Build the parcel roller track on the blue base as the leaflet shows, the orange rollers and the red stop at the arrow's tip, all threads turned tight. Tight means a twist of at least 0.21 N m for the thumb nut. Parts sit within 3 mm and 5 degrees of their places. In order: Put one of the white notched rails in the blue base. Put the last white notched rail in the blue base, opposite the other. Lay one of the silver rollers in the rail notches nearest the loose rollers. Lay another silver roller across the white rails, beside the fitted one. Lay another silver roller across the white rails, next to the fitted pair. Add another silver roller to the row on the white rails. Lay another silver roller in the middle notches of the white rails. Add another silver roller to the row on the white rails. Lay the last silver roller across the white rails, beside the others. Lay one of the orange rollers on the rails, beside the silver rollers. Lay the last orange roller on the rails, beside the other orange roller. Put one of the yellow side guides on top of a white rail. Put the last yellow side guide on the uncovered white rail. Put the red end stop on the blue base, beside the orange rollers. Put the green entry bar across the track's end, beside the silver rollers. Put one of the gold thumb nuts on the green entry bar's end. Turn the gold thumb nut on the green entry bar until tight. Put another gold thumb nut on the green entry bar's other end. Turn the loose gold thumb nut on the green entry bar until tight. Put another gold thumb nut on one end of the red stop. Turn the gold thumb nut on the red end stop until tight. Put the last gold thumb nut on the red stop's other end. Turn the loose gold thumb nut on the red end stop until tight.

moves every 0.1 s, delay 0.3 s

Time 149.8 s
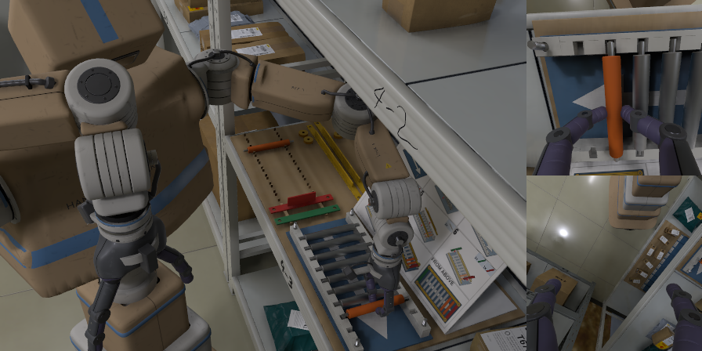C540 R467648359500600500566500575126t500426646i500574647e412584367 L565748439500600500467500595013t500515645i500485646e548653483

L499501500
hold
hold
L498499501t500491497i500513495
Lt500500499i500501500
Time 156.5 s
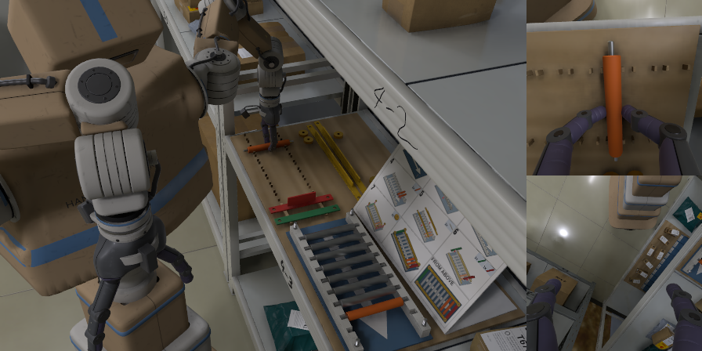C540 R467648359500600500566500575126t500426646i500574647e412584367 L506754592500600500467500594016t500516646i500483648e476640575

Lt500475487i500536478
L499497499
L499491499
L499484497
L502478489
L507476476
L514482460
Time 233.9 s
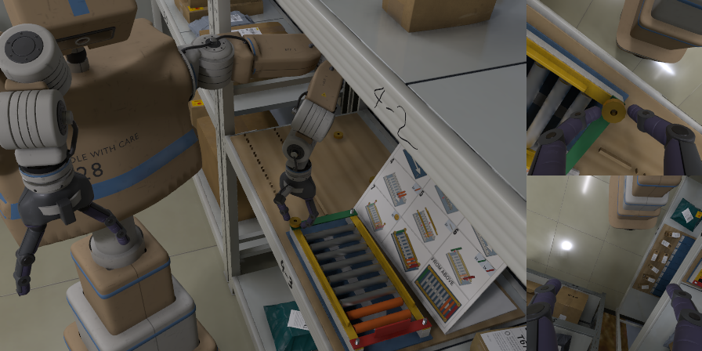C540 R439648378500600500577500563126t500426646i500574647e387584395 L523744499500600500415499553031t500524646i500477646e542652542

L499498501500548500500t500494498i500508497
L499499501500558500500t500490497i500514495
L498499500500562500500
L498498500500562500500i500514495
L498498500500562500500
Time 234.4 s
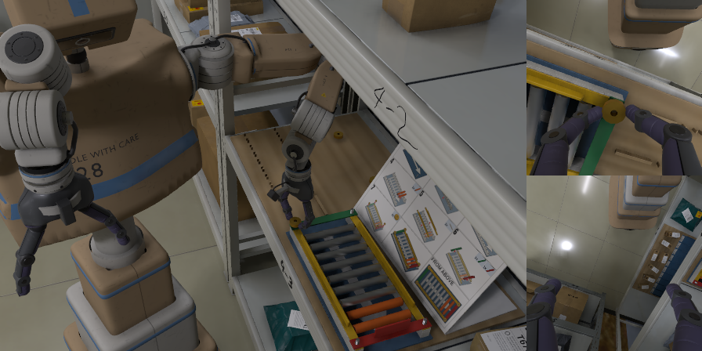C540 R439648378500600500577500563126t500426646i500574647e387584395 L523744499500600500450500587024t500520646i500480646e543652542

L498499501500562500500i500513496e501496499
L498499501500562500500t500492497
L498498501500562499500i500512496
L498498501500561499500
L498499501501561500500
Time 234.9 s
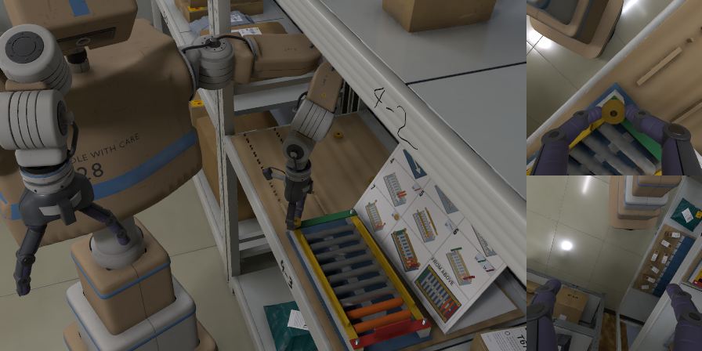C540 R439648378500600500578500563126t500426646i500574647e386584395 L523744499500600500556500583023t500519646i500480646e543651542

L498499501501560500500
L498498501500562500500
L498498501500561500500
L499499501500560500500
L499499501500560499500e501498498
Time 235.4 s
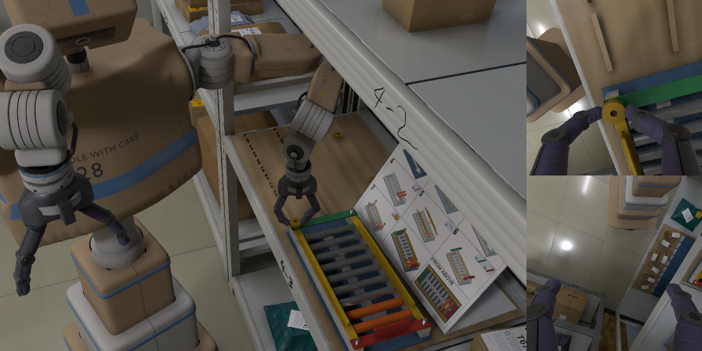C540 R439648378500600500577500563126t500426646i500574647e387584395 L523744499500600500599500487023t500520646i500480646e543652543

L499498502500561499500
L499498501500561500500
L499499501500561500500t500490497i500513496
L499499501500562499500
L499498501500563499500i500512496
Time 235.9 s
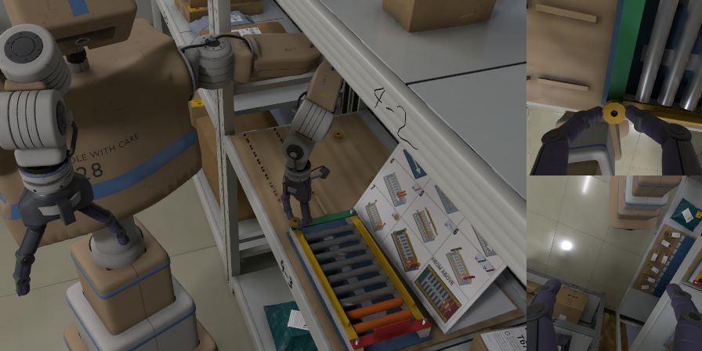C540 R439648378500600500577500563126t500426646i500574647e387584395 L523744499500600500533500406023t500520646i500481646e543652543

L499498501500561500500t500490497e501496498
L499499501500560500500
L499499500500560500500t500491497i500510497
L499498500500561500500t500492497i500509497
L499498500500557500500
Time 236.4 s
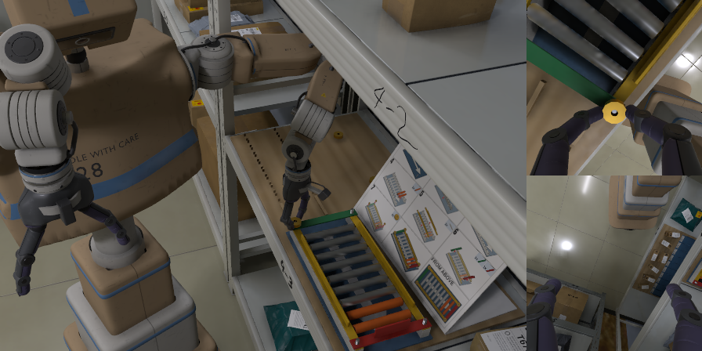C540 R439648378500600500577500563126t500426646i500574647e387584395 L523744499500600500429500429023t500520646i500481646e543651542

L499499500500537500500
Lt500493498
Lt500492498i500510497
hold
Lt500494498i500508498
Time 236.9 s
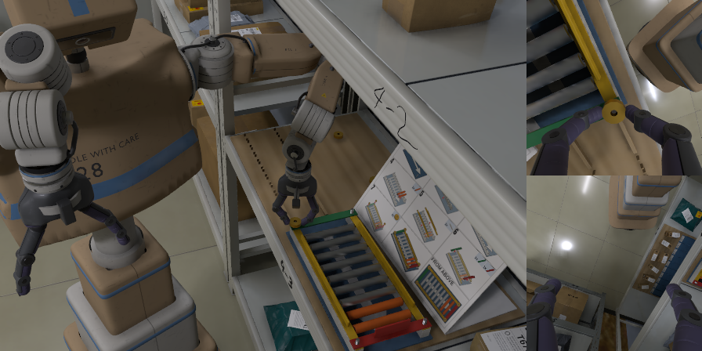C540 R439648378500600500577500563126t500426646i500574647e387584395 L523744499499600500400499509023t500520646i500480646e543652542

L499498500500498499500t500498499i500503499
L499498500500493499500t500501500i500499500
L499499500500473500500t500503500i500497500
L499499501500452500500
L498498501500441500500
L498498500500440500500e501498500
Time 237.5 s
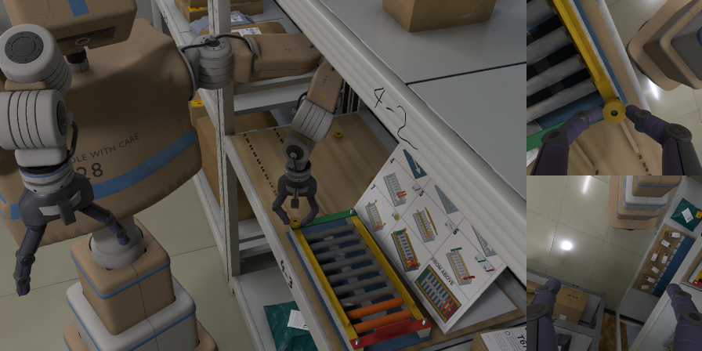C540 R439648378500600500577500563126t500426646i500574647e387584395 L523744499500600500400500500026t500522646i500479646e543652542

L499498500500439500500
L499498500500439499500
L498499501500438499500i500499500
L498499500500439500500
L498499500500438500500
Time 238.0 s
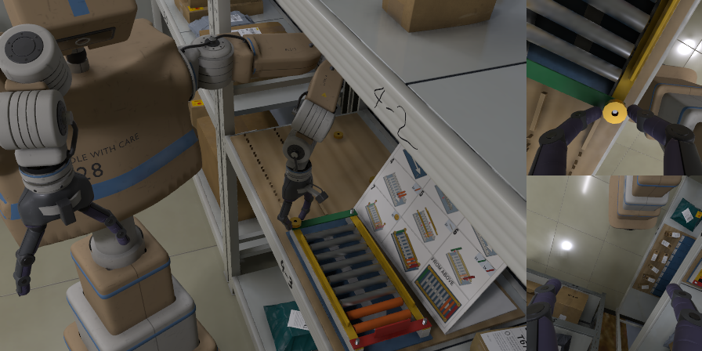C540 R439648378500600500577500563126t500426646i500574647e387584395 L523744499499600500451500413030t500524646i500477646e543652542

L499498500500439500500e501498499
L499498500500439500500
L499498500500439500500
L498498500500439500500
L498498500500439500500t500501500
